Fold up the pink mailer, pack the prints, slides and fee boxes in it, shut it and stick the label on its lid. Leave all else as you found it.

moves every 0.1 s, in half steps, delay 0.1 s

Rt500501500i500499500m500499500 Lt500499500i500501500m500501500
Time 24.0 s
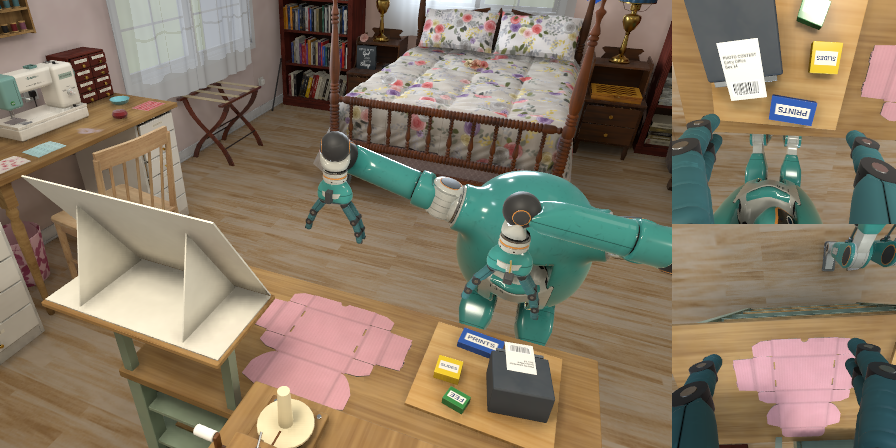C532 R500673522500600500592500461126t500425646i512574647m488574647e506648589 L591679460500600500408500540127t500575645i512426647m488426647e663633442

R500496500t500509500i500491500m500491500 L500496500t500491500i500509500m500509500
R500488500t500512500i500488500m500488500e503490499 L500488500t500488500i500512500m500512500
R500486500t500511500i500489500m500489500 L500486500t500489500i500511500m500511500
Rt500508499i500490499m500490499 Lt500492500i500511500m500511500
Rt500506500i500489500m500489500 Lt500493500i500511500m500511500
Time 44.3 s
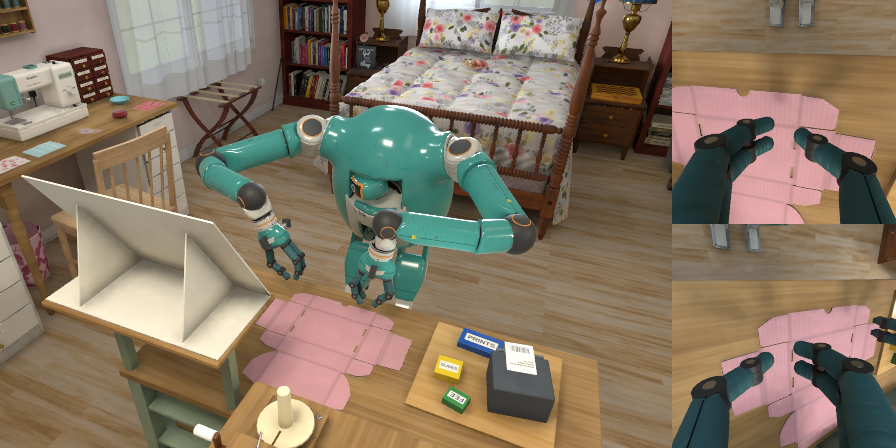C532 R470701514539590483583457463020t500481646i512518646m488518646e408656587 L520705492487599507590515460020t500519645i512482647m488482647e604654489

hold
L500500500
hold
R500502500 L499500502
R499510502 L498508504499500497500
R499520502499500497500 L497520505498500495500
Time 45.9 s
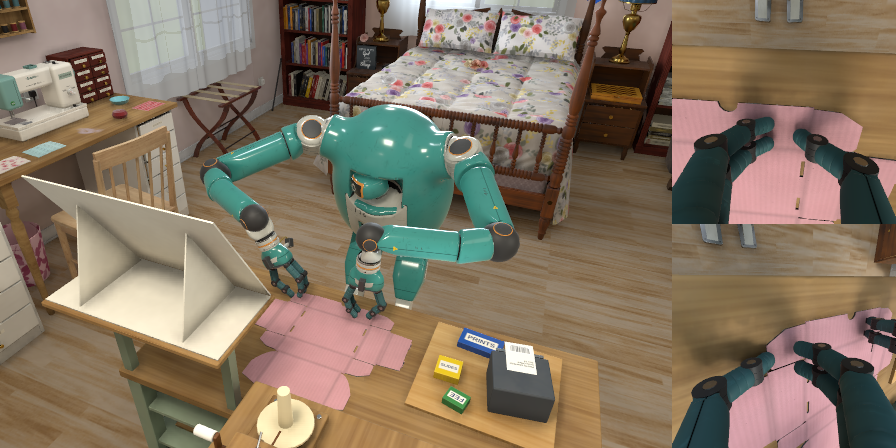C532 R473717514543588481581453464020t500481645i512518646m488518646e409665589 L518717495496600501591504459019t500518644i512482646m488482647e596660490

R516504491 Lt500499500i500503499m500503499
R516506491 Lt500497500i500504499m500504499
R515508492500498496500 Lt500496500i500504499m500504499
R513508493t500504500 Lt500494500i500505499m500505499
Rt500505499 Lt500494499
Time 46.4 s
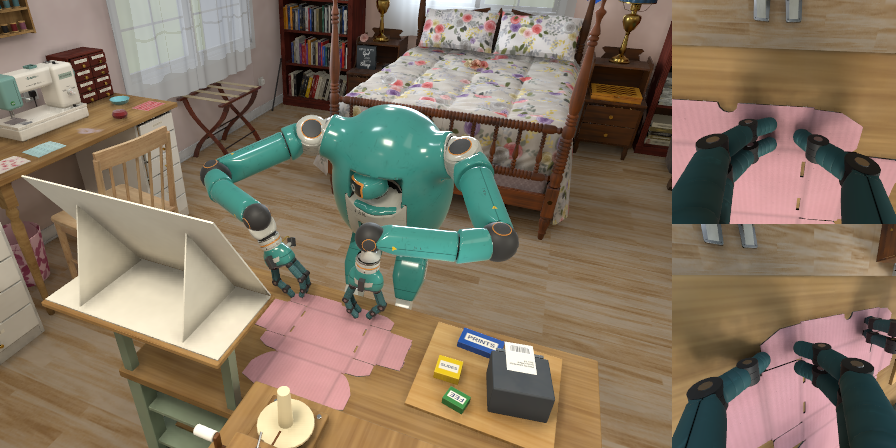C532 R474716514542589481581454463024t500477646i512518646m488518646e410665587 L518718495496600501591504459016t500518643i512485645m488486646e595660490

Rt500506499 Lm500502499
Rt500507499 Lt500498501i500499500m500499500
Rt500508499 Lt500499501
Rt500509499 Lm500498501
R510508494
R510506494t500510499
R512502495 L496524503
R513498493t500510498
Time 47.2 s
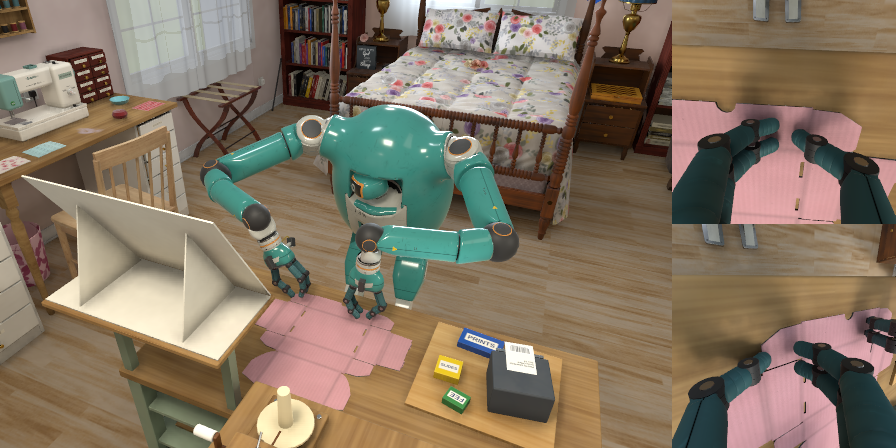C532 R473716514542589481581454463023t500478646i512518646m488518646e410665587 L518718495497600501591503459012t500516643i512487645m488488645e595660490

R513494493t500511497
R513490493t500512497
R513488493t500514496
R513486493
R514486494495500493500t500516495
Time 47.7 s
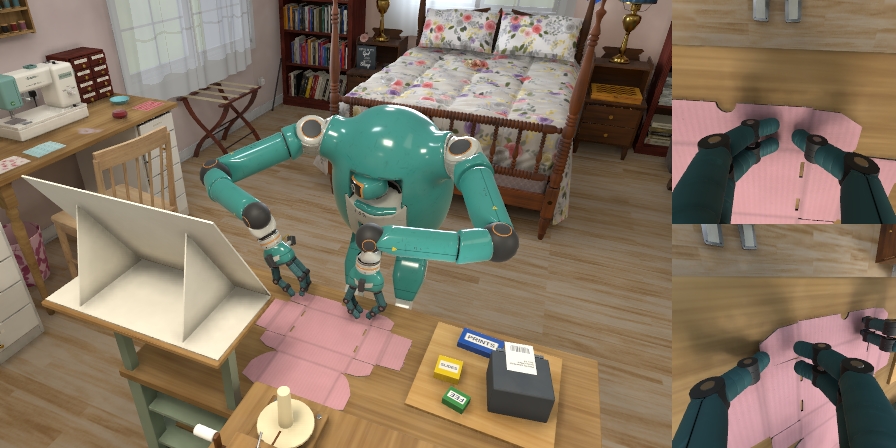C532 R474715514542589482581454463024t500476647i512518646m488518646e409664587 L518718495497600501591503459012t500516643i512487645m488488645e595660490

R515486492494500490500
R518484492495498488500t500517494
R519484490496498486500t500518494
R521490491496500486500t500518493 Lt500498501
R521498491495500488500
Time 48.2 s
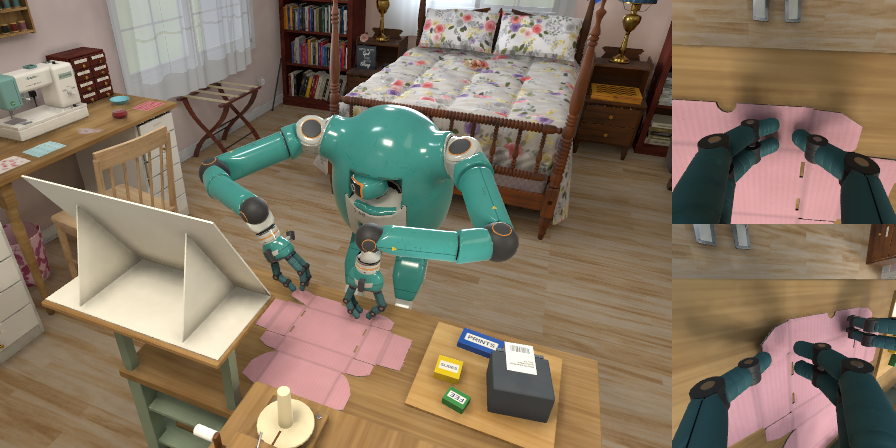C532 R474710513546586479579450465022t500479646i512518646m488518646e409663588 L518718495497600501591503459013t500517643i512487645m488488645e595660490

R519506490 Lm500499500
Rt500502501
Rt500493505
R501508498t500488507
Rt500483509
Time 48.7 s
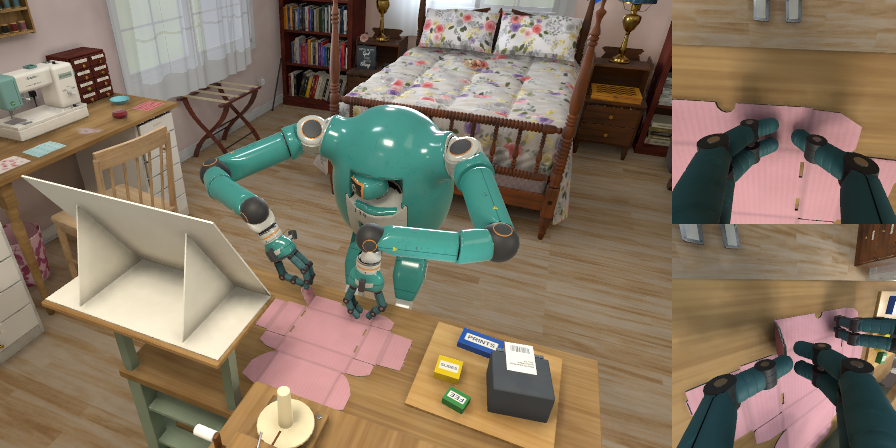C532 R477708512550584477576445466001t500500637i512518646m488518646e409664588 L518718495496600501591504459013t500516643i512487645m488487645e595660490

R505506496500500496500t500480509
R510504494498500490500t500478509e500504504
R522504489495500484500t500477509
R531504485492500480500t500476508
R540512481493500483500t500475508
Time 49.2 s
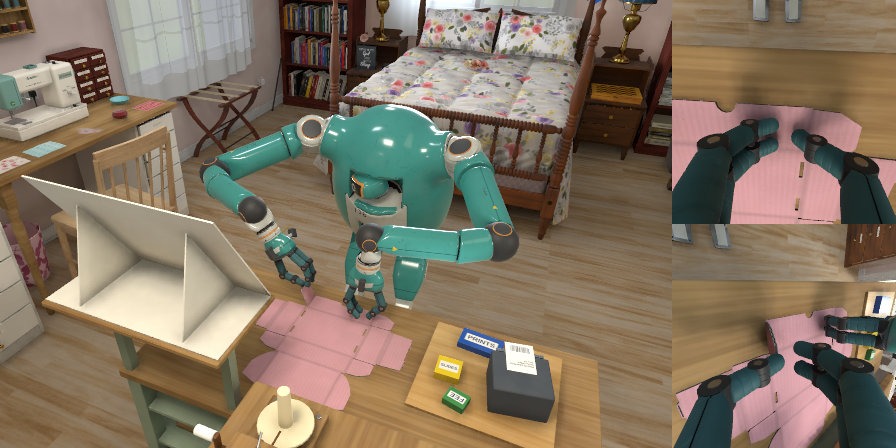C532 R479706511556579475572439468009t500491641i512518646m488518646e409664589 L518718495496600501591504459013t500516643i512487645m488487645e595660490

R543524480496500486500t500474508
R540538481498500495500t500473507
R534548484503500504500t500471507 L496522503
R526536485504500509500t500494500 L499512502503500506500i500501500
R516538491506500514500t500503499 L503500499506500510500
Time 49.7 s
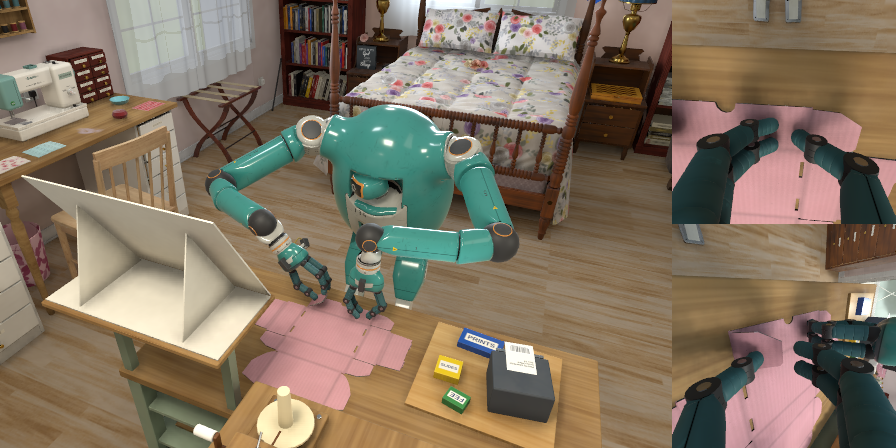C532 R491711506562573472567432470034t500467649i512518647m488518647e413672585 L518718495497600501591504459013t500516643i512486645m488487645e595660490

R512536495506500514500t500506499 L512482495508500515500
R514532496509500514500t500502500 L524464488509500521500t500504503i500495502m500495502
R507524499507500513500t500497502 L531468485509500521500t500504502e570482508
L519488490
Rt500491504 L505498496503500504500
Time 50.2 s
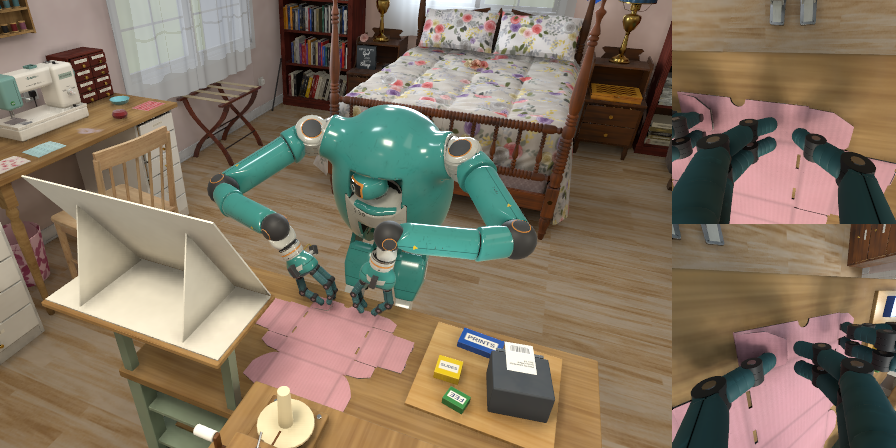C532 R493716505552582477575443467016t500484644i512518647m488518647e417671577 L522712493483598508590519460018t500518645i512484646m488484646e607658491

R502514501501500498500t500489504
Rt500488504
R501500498500500500500t500486505 L501500498
Rt500485505
Rt500486504
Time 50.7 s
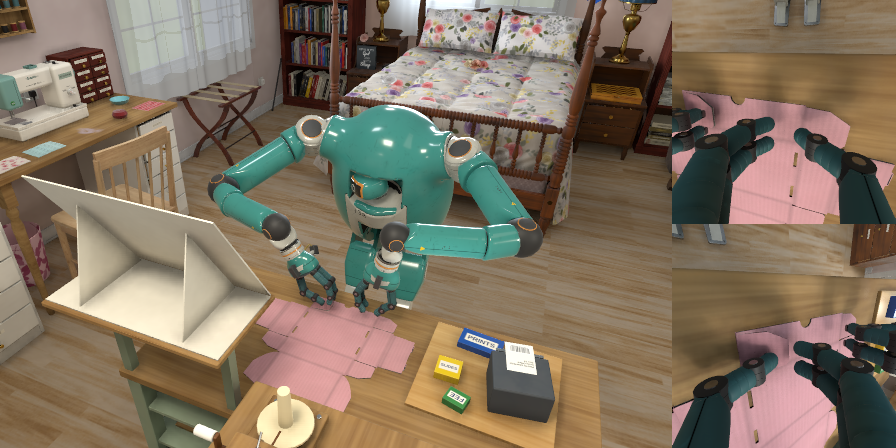C532 R493715505552582477576443467018t500483645i512518647m488518647e417671577 L523711492481598509589521460020t500519646i512482647m488482647e609657491

hold
hold
R495524502503500504500t500488503 L518498492504500509500
R495534502505500507500 L536494483508500520500
R497534501508500511500 L551496477511500526500
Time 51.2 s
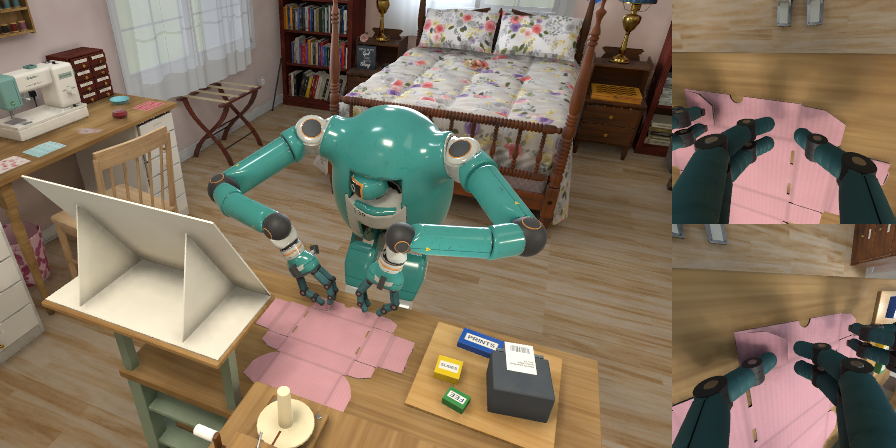C532 R493716505551583477576444467015t500485644i512518647m488518647e417671577 L525711491476597511588526461020t500519646i512482647m488482647e612657492

R502532501508500511500t500482505 L555500473513500527500
R503532499507500513500t500480506 L545510476510500524500
R504534500507500513500t500478506 L529522484508500515500
R505534498507500508500t500475507 L515530490504500509500
R505534498504500505500t500474508 L503530495
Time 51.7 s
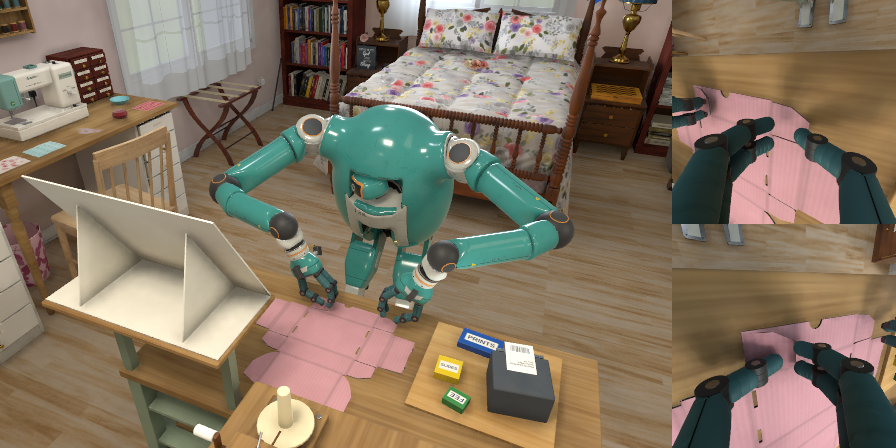C532 R492718505541589481582455464011t500490640i512518647m488518647e419669572 L536713486457588519581547464020t500519646i512482647m488482647e632658500

Rt500472509 L493524501
Rt500471509 L486514504
Rt500469510 L481510506
Rt500468510 L480508508t500503501
Rt500467510 L484508505t500504502
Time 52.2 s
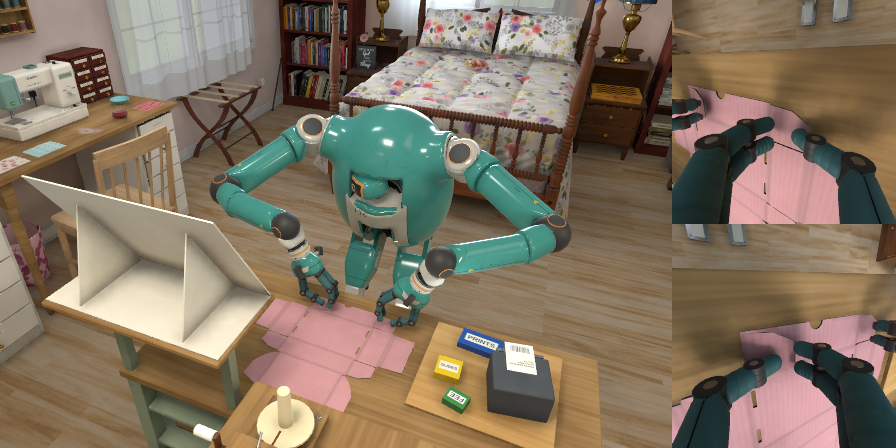C532 R492718505540590481582456464012t500489641i512518647m488518647e420669571 L533716488457588518581547464017t500516644i512482647m488482647e630661500

Rt500466509 L487508502t500505502
Rt500466509
Rt500465509 Lt500506502
hold
R502538501 Lt500506503
L498508499t500507503
Rt500465508 L506498494502502501500
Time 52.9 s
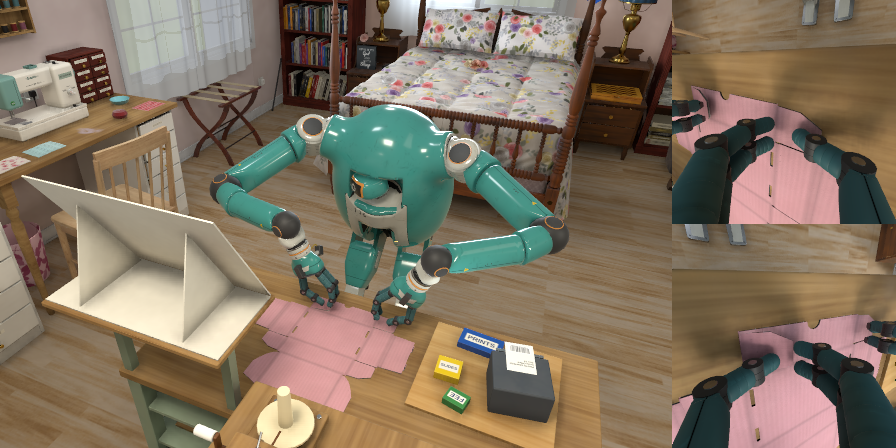C532 R493717505540590481582456464014t500487642i512518647m488518647e420668571 L532716488457588518581547464018t500517645i512482647m488482647e629661499

L516490488
L525488479500502500500t500506502
Rt500464508 L528492477500504500500t500501500
L520508484t500497499
L507520490t500496498
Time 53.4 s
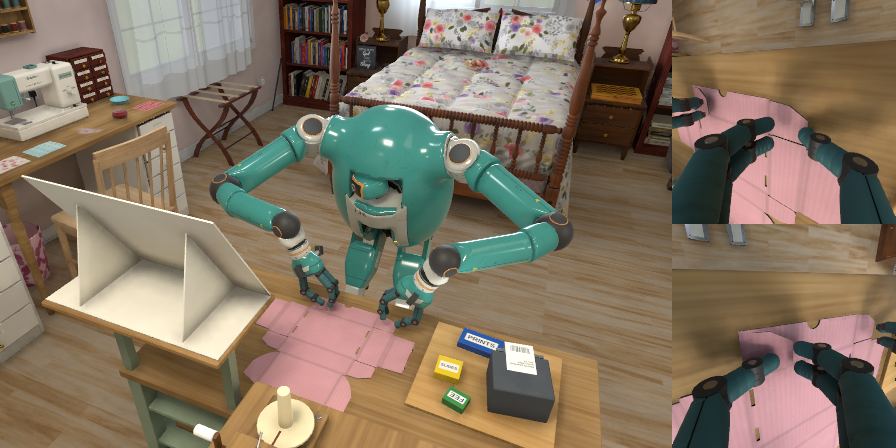C532 R493717505540590481582456464014t500487642i512518647m488518647e420668571 L537713485457588520580547462024t500523647i512482647m488482647e632659501

L494520499
L487514502t500498499
Rt500463507 L482508504
L479506505
L478508507
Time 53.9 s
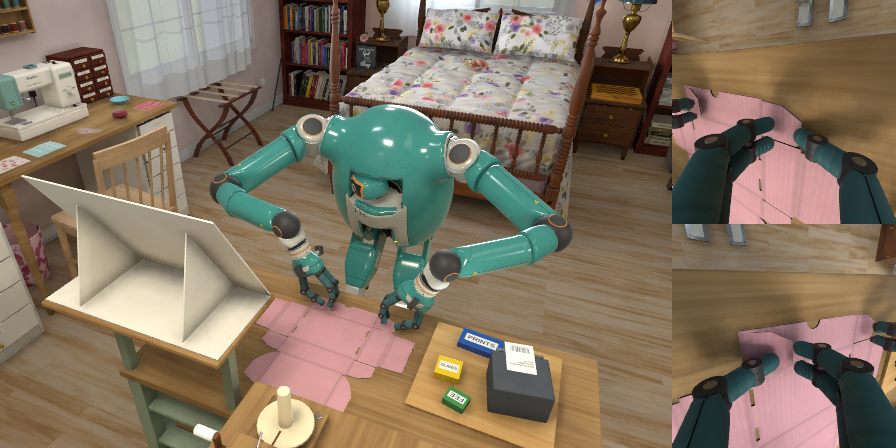C532 R493717505540590481582456464014t500487642i512518647m488518647e420668571 L536716485457588520580547462020t500519645i512482647m488482647e631660500

L480510508e489502494
R499542502504500500500 Lt500497500
Lt500495500
Lt500494500
Lt500493500
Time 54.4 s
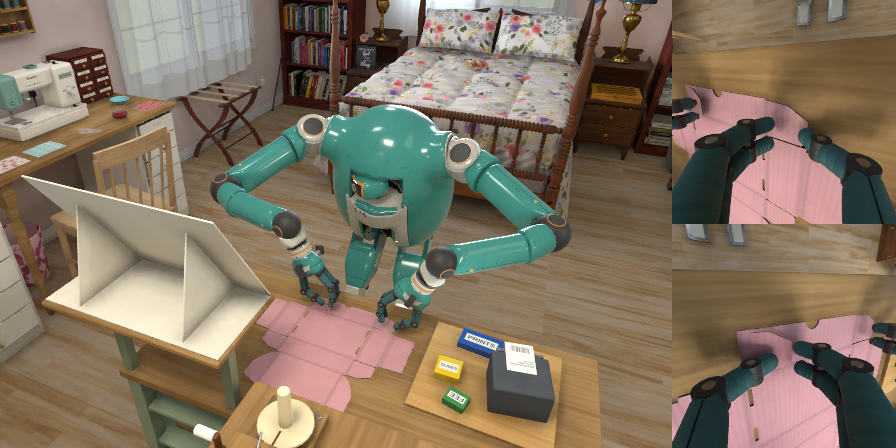C532 R493717504540590481582456464015t500485642i512518647m488518647e420668570 L535715486459589518581545462024t500523646i512482647m488482647e629659499

Lt500492500
Lt500491500
Rt500465507 L486512506t500491499
L486510506t500491499
L484508505t500490498
L484504505
L484500505t500489497
L484496505t500488497
L484492505t500487496
L484488505t500486496
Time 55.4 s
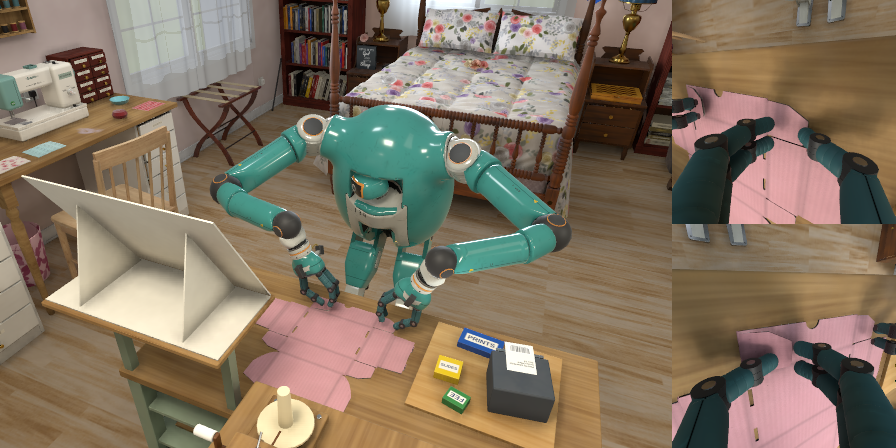C532 R493717504540590482582456464015t500485642i512518647m488518647e420668571 L535714486459589519581545462025t500524648i512482647m488482647e629659499

Rt500466507 L484488505503500506500t500484495
L483488507505500507500t500483494
L480488508504502509500
L477488508505502512500t500482493
L476490510507500513500t500482493
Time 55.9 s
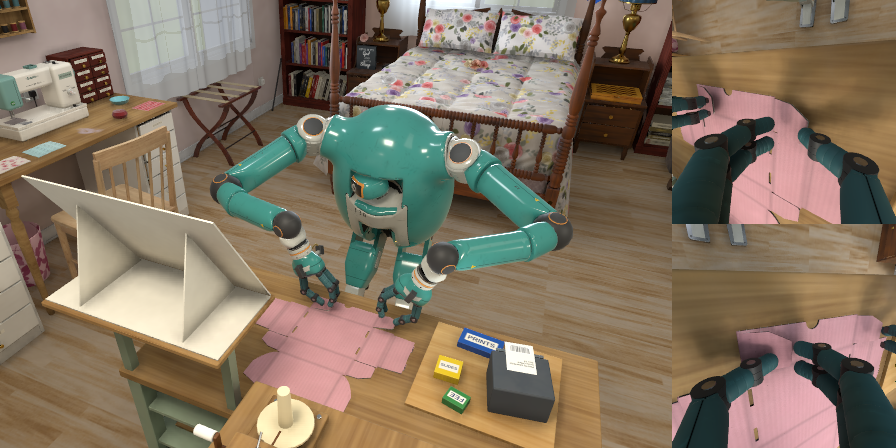C532 R493717504540590482582456464015t500485642i512518647m488518647e420668571 L534711486457588520580547462024t500523647i512482647m488482647e630658499

L476494510507500513500t500482493
Rt500466508 L476500510507502513500t500483494
hold
Rt500466508 L486514504t500498501
Lt500507505
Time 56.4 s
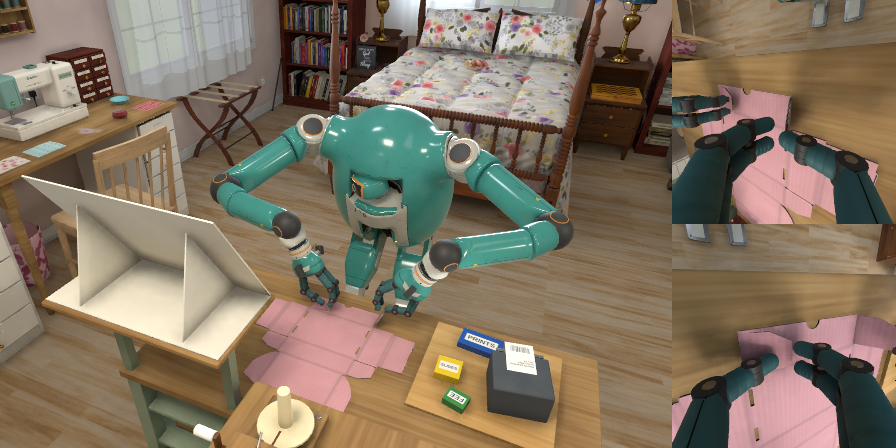C532 R493717505540590482582456464014t500486642i512518647m488518647e420668571 L531707487451584523576554463002t500501637i512482647m488482647e630658499

Lt500512508
Lt500516509
L495508502504500502500t500520510
Rt500464507 L489506503505500507500t500524510
L480506508509500514500t500525510
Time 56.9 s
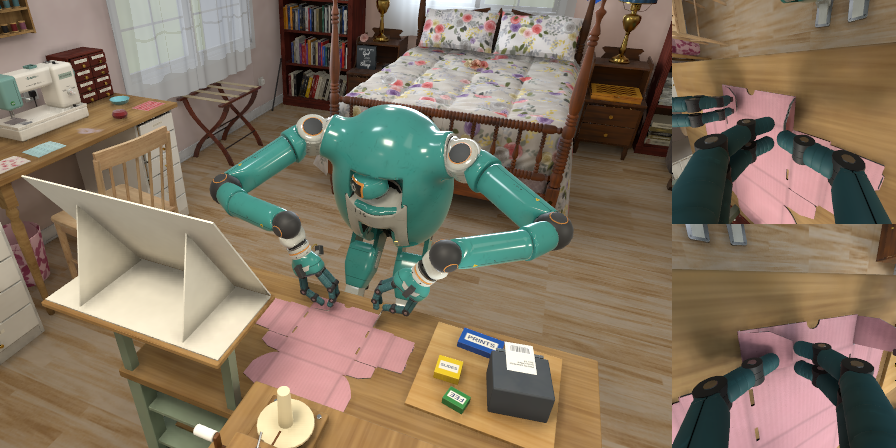C532 R493717505540590481582456464014t500486642i512518647m488518647e420668571 L531706488449583523575556464004t500503639i512482647m488482647e631659500

L470506513511500517500t500526509
Rt500464507 L459514517509500516500t500527508
L456524519507500513500t500528507
Rt500463507 L458536519t500529507
L466548513502500496500t500530507
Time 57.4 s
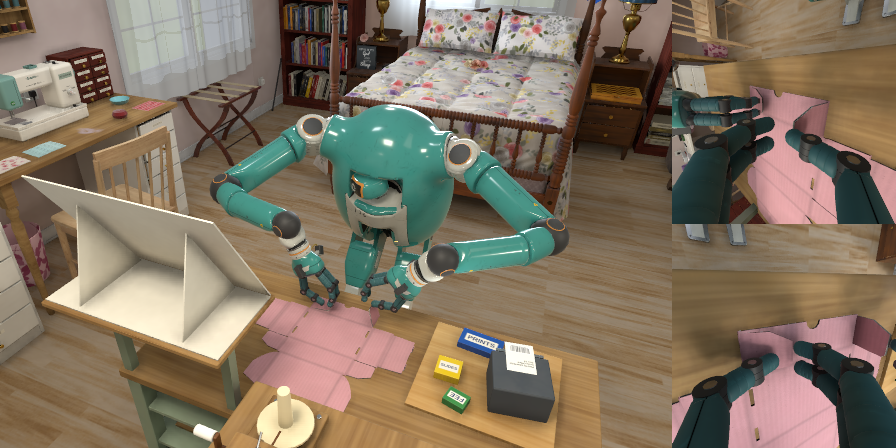C532 R493717505540590481582456464014t500486642i512518647m488518647e420668571 L521705492437572529565569468014t500513644i512482647m488482647e628666500

R500538500502502496500 L471540507498500495500t500512502
R500534500499502493500 L481536506496500491500t500501500
R501526498496504486500 L489530503496500491500t500497499
R499516497492504480500t500465506 L489524503498500492500t500497500e486498492
R496502500492502482500 L492506502497500496500t500499500e494490494
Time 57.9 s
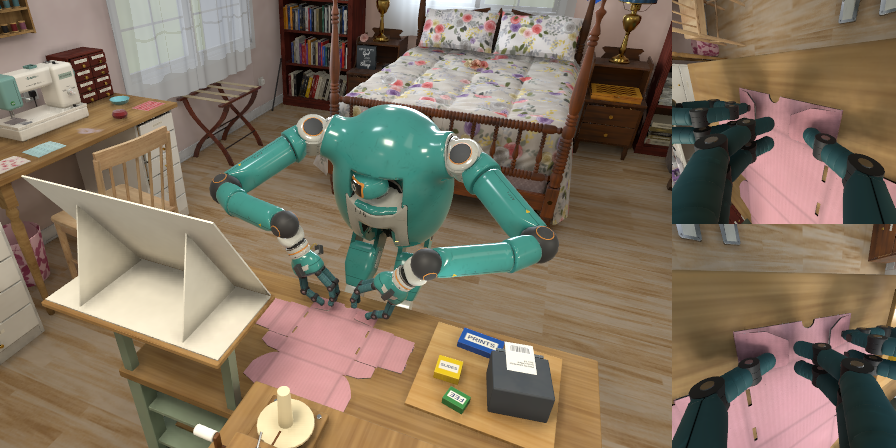C532 R493716504544587479579451464019t500482644i512518647m488518647e419669573 L517712494442577526570563467029t500528647i512482647m488482647e623667498

R488488505490502488500t500471504 L500486500494500499500t500500501
R478478511488502501500t500476503 L514472496487500500500t500499500
R472476519484500512500t500486501 L526468494479500498500t500497500
R471478521481500522500t500499500 L534476491472498497500t500496499
R471488521481502526500t500521498 L535486489468496496500t500496499
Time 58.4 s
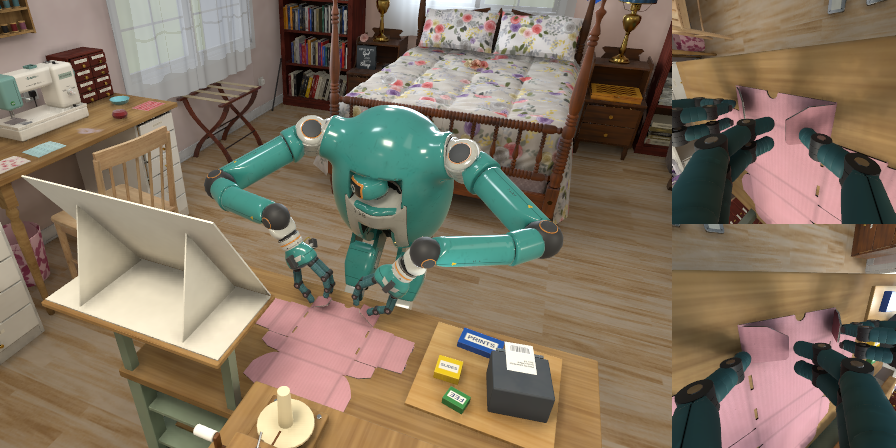C532 R490710506547582469577444469047t500454649i512518647m488518647e414668581 L520708493445582517572557460025t500524647i512482647m488482647e625661497

R477498517484506530500t500525497 L529498493467496494500t500496499
R486504513486506531500t500520496 L519504499466494491500
R495510509487508532500t500510497 L509508500467492489500
R500516504490510531500 L503512504468492487500
R502516501490510531500t500502500 L498516504470490488500
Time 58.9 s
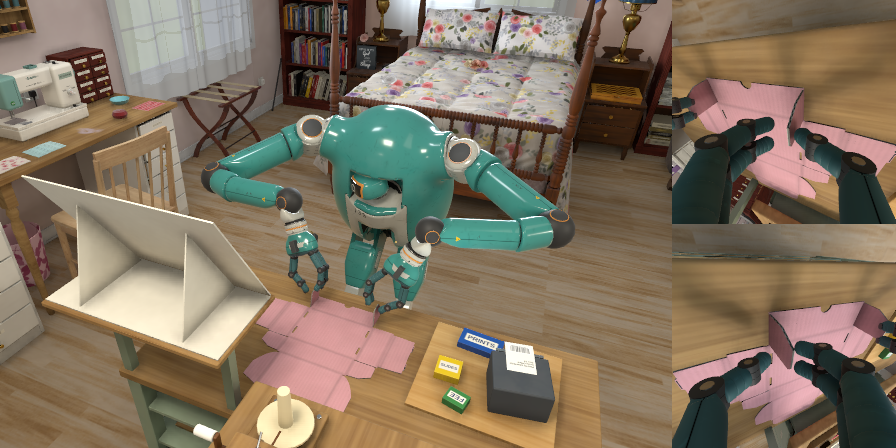C532 R484709510522586455589463472022t500479646i512519647m488518647e412664581 L526707491450586488577537449020t500519646i512482647m488482647e630656499

R504518502491510529500 L499516502472490489500
R504514502493508521500 L499514502480492491500
R504510502495504513500 L499510502488494493500
R502508501499502506500
L499504502498500499500
